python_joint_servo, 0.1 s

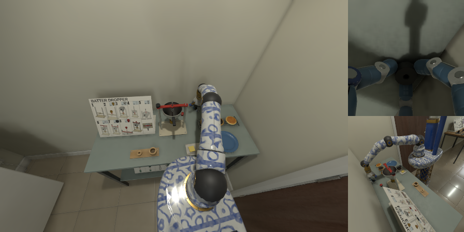R joints 22 73 4 50 -2 50 -12, 679 -215 18, 13 0 -99, 98 -14 13, 24, tips 0 -21 146, 17 10 146, -17 10 146. Torso joints 587. Base. Camera 14 135 805, 61 -13 -78, -21 -98 0
arm.servo_j([0.383, 1.272, 0.075, 0.872, -0.035, 0.875, -0.205])
arm.gripper.move(0.024)
arm.move_thumb(0.000, -0.021, 0.146)
arm.move_index(0.017, 0.010, 0.146)
arm.move_middle(-0.017, 0.010, 0.146)
torso.move(0.587)
base.move(0.000, 0.000, 0.000)

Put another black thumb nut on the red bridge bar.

arm.servo_j([0.383, 1.272, 0.075, 0.874, -0.035, 0.873, -0.206])
arm.gripper.move(0.006)
arm.move_thumb(0.000, 0.007, 0.130)
arm.move_index(-0.015, -0.008, 0.122)
arm.move_middle(0.015, -0.008, 0.122)
